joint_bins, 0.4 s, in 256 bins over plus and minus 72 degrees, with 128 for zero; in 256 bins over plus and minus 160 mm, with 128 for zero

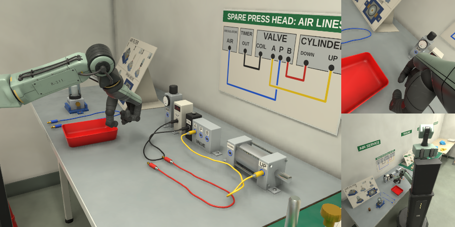R joints -30 -14 121 23 -86 -33, 314 248 61, -14 -5 -99, 36 93 -10, 10, tips 22 36 129, 23 77 130, 8 52 89, -13 49 80. Torso joints 721. Base. Camera 741 -623 455, -26 90 -34, 96 28 0

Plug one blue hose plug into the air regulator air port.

100 126 129 137 120 106 21 128 128 128 128 128 128 128 128 128 128 128 128 128 128 128 128
